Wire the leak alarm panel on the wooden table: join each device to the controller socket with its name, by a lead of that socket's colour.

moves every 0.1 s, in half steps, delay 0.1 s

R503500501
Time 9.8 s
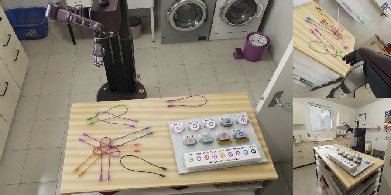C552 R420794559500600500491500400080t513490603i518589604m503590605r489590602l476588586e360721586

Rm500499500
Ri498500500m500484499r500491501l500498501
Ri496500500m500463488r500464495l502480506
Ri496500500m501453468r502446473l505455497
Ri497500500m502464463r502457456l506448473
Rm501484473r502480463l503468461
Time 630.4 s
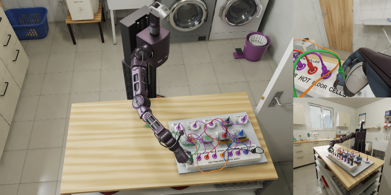C552 R551836410570570509515498401002t517528590i515548591m505538553r492536547l481536543e482812487

hold
R502504503t499512494i503489493
R502498503t500504498i501496498
Rt500499500i500501500
R500496504t500497500i500503500
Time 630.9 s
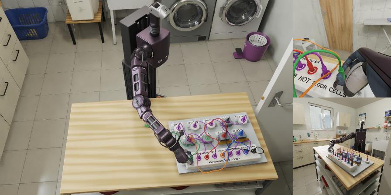C552 R551836410570571509515498401002t517528590i515548591m505538553r492536547l481536543e482812487

R499490503t500496500i500504500
R498484501
R497480502t500499500i500503500m500500502r500499501l500499501
R497480502t499500500i499502500m500499505r500500503l501498504
R498484504m500498506r500498505l500499503
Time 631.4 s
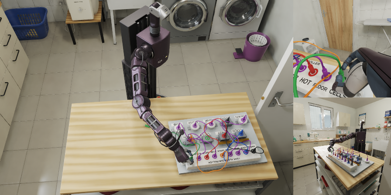C552 R550834410570571510515498401008t517524590i515553591m505538554r492536547l481535543e482811487

R499492503t498500500m500499506r500499503l501499504
Rt499500501m500500505r500498503l500499503
Rr500498503
Rr500499503l500499502
R501498502t500505500i501495500m500500501r500500503
R503498501l501500501
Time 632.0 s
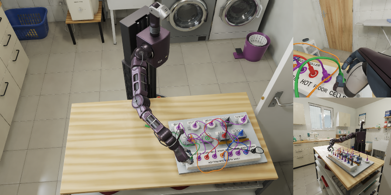C552 R550833410570571509515498401008t515525591i515554591m506536562r492533554l482533549e482810487

R503496501
Rt499497500i500495500
R501498502i500495500
Ri500495500
Rt500499500
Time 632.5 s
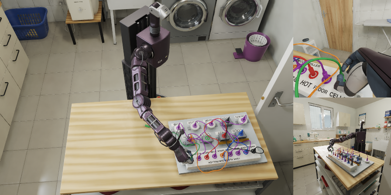C552 R551832409570571509515498401002t514526591i515547592m506536562r492533556l482533550e483810487

Rt501505498i501497498m500500499r500500499
Rt502512495i502492494m500500498r500500498l500500498
Rt502518490i503487489m500500497r500500497
Rt502517491i503486490m500500497
Rt501512495i502490494m500500497r500500498l501500498
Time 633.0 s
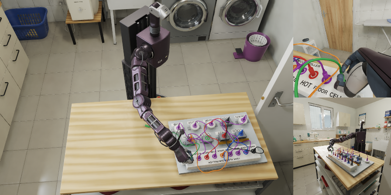C552 R551832409570571509515498401000t515528590i516544591m506536560r492533553l482533548e483810487

R499498506t500509496i501492496m500500497r500500498
R497500507r500500498l501501498
R499504506t501510496i501491495m500500497r500500498l500500498
R499508503t501512495i499491494r500500498l500500498
R501514502t501513494i500489493m500500498r500500498l500500498
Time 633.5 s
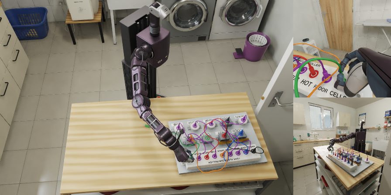C552 R550832410570571509515498401000t515528590i517543592m506536555r492533550l483533545e482810487

R499518503501500502500t501515492i502487491m500501498r500501498
R499522503t501515492i503486490l500501499
R500526500t501516492i503485489
R500530500t501517492i503484489m500501499r500501499
R500534500l500501499
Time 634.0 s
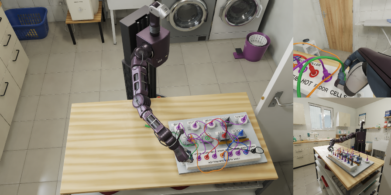C552 R551833410571570509515498401000t516531588i517542590m506537553r492534548l482534544e483811487

Rt501516492
hold
Rr499501499
hold
hold
R501538497
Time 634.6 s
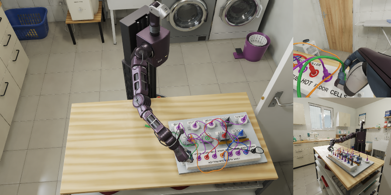C552 R551833410571570509515497401000t516531588i517542589m506538552r491536547l482535543e483811487

R502542496
hold
hold
hold
R493532497t501516492r500501500
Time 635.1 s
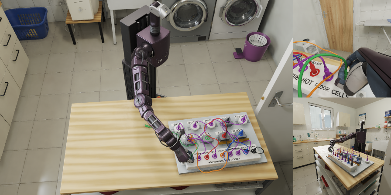C552 R552836410570571510516498401000t516533589i517540590m506538552r491536547l482535543e484811487

Rt501517490i503485487
Rt501518490
R489500497t501516491i503487489m500500501l500500501
R489496497t500507496i501497495m500499504r500500501l501499503
R489494497t499496500i499510500m500500506r500499504l501498506
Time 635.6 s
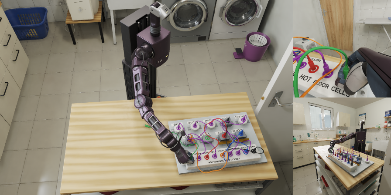C552 R552838410570571510515498401000t516533590i517540591m506538553r491536547l482535543e484812487

Rt498492501i498514500m500499508r500498505l500499504
R489490497t498491501i499513501
R491482501t497494500i499507501l500500501
R495474503m499500502r500500502l500500501
R497472507l500500501
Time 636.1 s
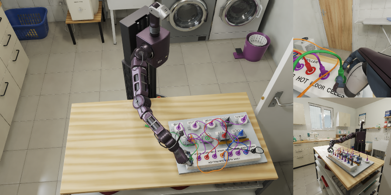C552 R550836409570571510515499401010t514523591i515555592m506537561r491534552l482533548e483811487

R497476507t500501500m500500501r500500502l500500501
Rt501502500
Rr500500501l501500501
Rr500500501
hold
Rt500504500i501495500r500499501
R500500500
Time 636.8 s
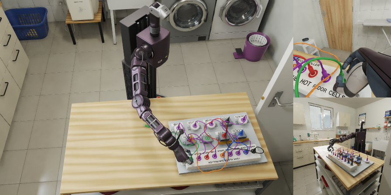C552 R550833410570571510515499401008t515524591i515555592m505537563r492534555l482533550e482810487

R498500497i501495500
Rt500502500i500495500
Rt500497499i500495500
Ri500495500
R499500503t500499499
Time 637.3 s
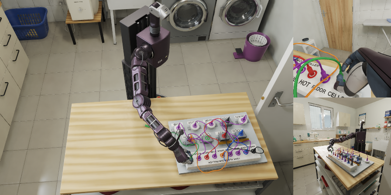C552 R550833409570571510515499401002t515527591i515547592m505537563r492533556l482533550e483810487

Rt500506498i501497497m500500499r500500499
Ri501497497m500500497r500500498l500500499
Rl500500498
Rt500506498i500496498m500500497r500500498
Ri501495498m500500497r500500497l500500498
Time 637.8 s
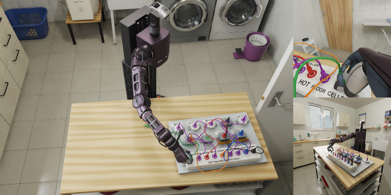C552 R549833409570571510515499401001t515527590i516545591m506537560r492533554l482533548e482810487

Rt501507497i501494497l500500498
Rt501508497i501493497m500500497r500500498
R501500502t501509496i501493496r500500498l501501498
Rt501510496i502492496m500500497r500500498
Rt501511495i502492495r500501498l500501498
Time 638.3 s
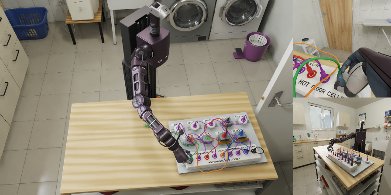C552 R549833409570571510515499401001t515527591i516544592m506537556r492533550l482534545e483810487

Ri502491495
R501502502t501512494i502491494m500501499r500501499
Rt501513494i502490494r500501499
R502502503t501514493i502489493
R503502505m500500501
R504504507t501515492i502487491
R503508505t501516492
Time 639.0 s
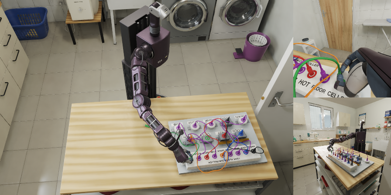C552 R549833409570571510515499401001t515527591i516545592m506538554r492535548l482535544e483810487

R502514503500500500500t502516491i502486490
R504518502
R506520501t502512494i502489493r500501500
R508518505
R508520505t502513494
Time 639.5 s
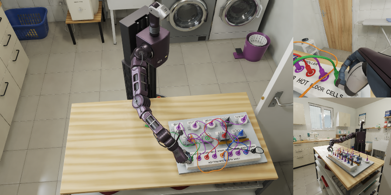C552 R549834409570571509515498401000t515532588i517541589m506538555r492535548l482535544e482811487

R509526504i502489493
R511522503t503514493i503488492m500500499
hold
Rt503514493
Rt503514492
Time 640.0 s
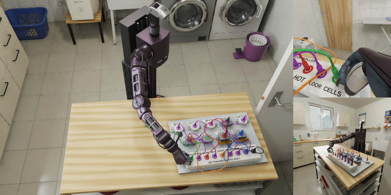C552 R548838409570571509515499401000t514533589i516541590m506538554r492536548l482535544e483812487

Rt503515491i503487490r500500499
Ri503486490l500500499
Rt503516490i503486489
R502498503i503485489
Rt503513492i503487491
Rt502510495i502490494
Rt501507497i501493496m500500501r500500501l501500501
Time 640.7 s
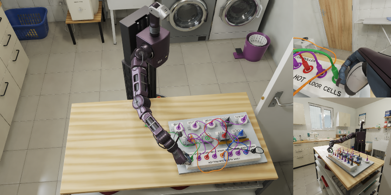C552 R548838409570571510515499401000t514533589i516541590m506538554r492536547l482535543e483812487

Rt501504498i501495497m500499502r500499502l501499502
Ri500497498m500499503l500500501
Rt501500499i500502499m500499504r499500502l500500501
R505498504t501495501i499509501m500500504r500500503l501498503
Rt501492501i499512501r500499503l500499505
R505494504t501491502r500500502l500499504
R507486507t501491502i499506501m499500503r500500502
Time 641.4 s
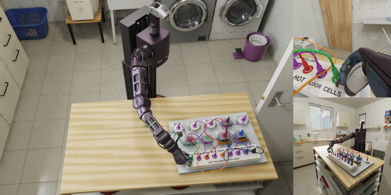C552 R549838409570571510515499401000t514531589i516549591m506537559r492534552l482533547e483812487

R511478510t501493502i499502500l500500501
R513472510r500500502
R510474508t500501500m500500501
hold
Rr500499501
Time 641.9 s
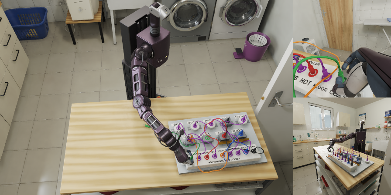C552 R551834410570571510515499401010t515522591i515554591m505536562r492534554l482533550e483811487

R499496503
Rt500501500
hold
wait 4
R500498500t500504500i501495500
R502500499
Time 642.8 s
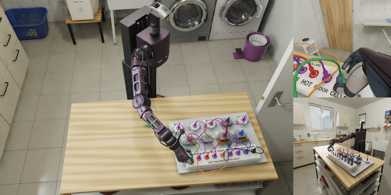C552 R551833410570571510515499401008t515524591i515554591m505536562r492534555l482533550e483811487

Rt500504500
Rt500498499i500495500
R501498502t500497499i500495500
Ri500495500
Rt500499500i501495500
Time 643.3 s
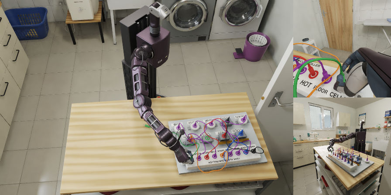C552 R551833409570571510515499401003t515526590i515547592m505536562r492534555l482533550e484810487

R500498504498500501500t501504499i501497498
Rt501512496i502491494m500500498r500500498l501500498
R499498503t502517492i503487490m500500497
Rt500509496i501493496r500500497
Rt500509496i501493496m500500497l501500498
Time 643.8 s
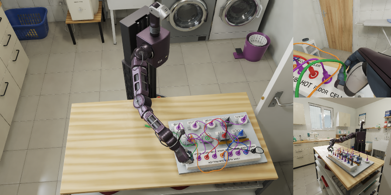C552 R551833409570571509515498401000t516531588i517540589m505536560r492534554l482533548e484810487

Rt501511495i502491494r500500498
Rt500510496i501493495l500500499
R498496501t500503498i500501499m500500501r500500501l500500501
Rt499496500i498511501m500501503r500501503l500500503
Rt499493501i498514502m500501503l500500503
R497498502t499493501i498513502m500501503r500500502
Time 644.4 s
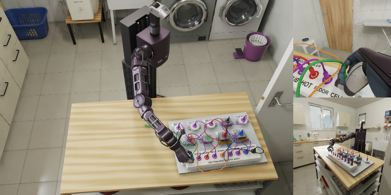C552 R551833409570571509515498401000t516531589i517542589m505536559r492533553l483533548e484810487

R496498505t499495501i499506501m500500502r500500501l500500501
R495496508
R495496508t500500501
Rt500501500
R498498504
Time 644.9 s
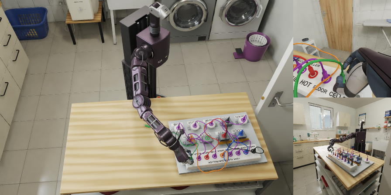C552 R550833409570571509515498401009t514524591i515554592m505537562r492534555l482533550e482810487

hold
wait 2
R497496502t500504500i500495500
R496496500502500499500
R496496500t500504500i501495500
Rt500501500i501495500
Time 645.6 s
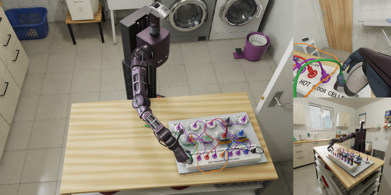C552 R549832409570571510515499401004t514527591i515550592m505537562r492534555l482533550e482810487

Rt500497500i501495500
Ri500495500
Rt500499500i500499500
Rt501506498i501496497
Rt501513494i502491493m500500498r500500498l500500498
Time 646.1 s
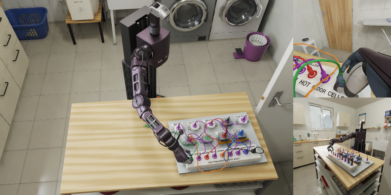C552 R549832409570571510515499401002t514526591i516545592m505537562r492534555l482533550e482810487

Rt502515492i503488491m500500497
Rr500500497
Rt501507497i501494497m500499500r500500499
R499496503t500499500i501500500m500500502r500500502l500500501
Rt500497500i500502500r500500502
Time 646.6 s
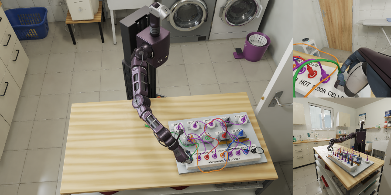C552 R549832409570571510515499401000t515529590i516544591m505537560r492534553l482533548e482810487

Rt500495500i500505500
R502498503t500495500i499509500m500500501l500500501
R503500505t500498501i499508501r500500501
R506500506
R506500506i499502501m500500501
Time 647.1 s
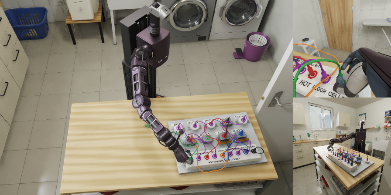C552 R550832409570571510515499401007t515524590i516553591m505537562r492534555l482533549e482810487

R504500507
hold
hold
hold
R499496498498500501500t500505500i500495500
R500496496
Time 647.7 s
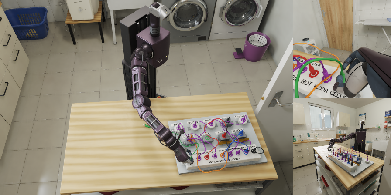C552 R550833410570571510515499401008t515525591i515554592m505537562r492534555l482533550e482811487

Ri501495500
Rt500498500i501495500
Ri501495500
Rt500498499i500495499
Rt500503499i500498499
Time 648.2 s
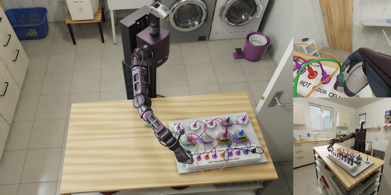C552 R550832409570571510515498401003t515526591i516546592m505537562r492534555l482533550e483810487

R500496504t501511495i501493495m500500498r500500499l500500499
Rt502516493i503489492m500500497r500500497l501500498
Rt501513494i502491494
Rt501513494i502490494m500500497l501501498
Rt501514493i502489493r499500498l500500498
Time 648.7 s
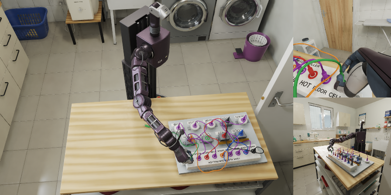C552 R550832409570571510515499401001t515527591i516545592m505537560r492534553l482533548e483810487

R500498507m500500497r499500498l500500498
R500500507t501515492i502488492r500500498l500500498
R500506507m500500497r500500498
R500510504t502516492i502488492r500501498l500501498
R501514502t502515492i502488493m500500498r500501498
